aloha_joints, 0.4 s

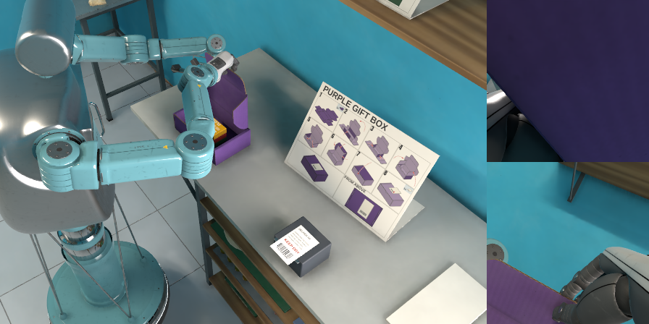R joints 89 9 -88 92 21 -47 87, 562 154 1068, 31 50 -81, 80 33 50, 0, tips 16 43 124, 21 55 126, 1 53 125. L joints 61 26 -41 45 90 -80 -60, 566 214 855, -22 -17 -96, -41 91 -7, 96, tips 15 12 123, 21 -106 124, 4 -107 125. Torso joints 313. Base. Camera 221 -1121 2091, 20 64 -74, 95 -30 -1
[1.068, 0.454, -0.713, 0.780, 1.569, -1.389, -1.053, 1.00, 0.015, 0.012, 0.123, 0.021, -0.106, 0.124, 0.004, -0.107, 0.125, 1.546, 0.163, -1.537, 1.607, 0.365, -0.828, 1.522, 0.00, 0.016, 0.043, 0.124, 0.021, 0.055, 0.126, 0.001, 0.053, 0.125, 0.313, 0.000, 0.000, 0.000]

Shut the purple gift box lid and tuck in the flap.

[1.071, 0.450, -0.713, 0.769, 1.569, -1.390, -1.060, 1.00, 0.015, 0.012, 0.123, 0.021, -0.106, 0.124, 0.004, -0.107, 0.125, 1.324, 0.201, -1.511, 1.681, -0.222, -0.810, 1.697, 0.00, 0.021, 0.081, 0.101, 0.018, 0.025, 0.110, 0.005, 0.041, 0.118, 0.313, 0.000, 0.000, 0.000]
